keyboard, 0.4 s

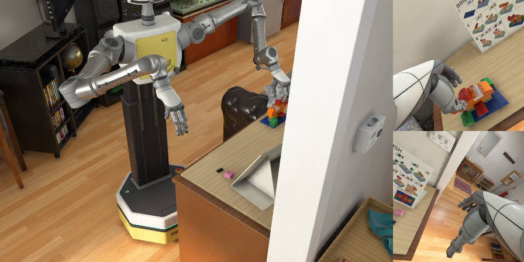R -92 830 1257, 0 100 0, 53 0 -85, 104, tips 9 -10 133, 25 112 135, 7 113 135, -11 113 131. L 424 1040 1810, 0 100 -1, -69 1 73, 45, tips 14 -20 134, 25 -82 135, 6 -81 135, -11 -45 65. Base. Camera 1187, -1 57 82, 100 2 0

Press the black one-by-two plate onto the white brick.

L> a5 r13 s9 e1 x1 ring 0 1 4
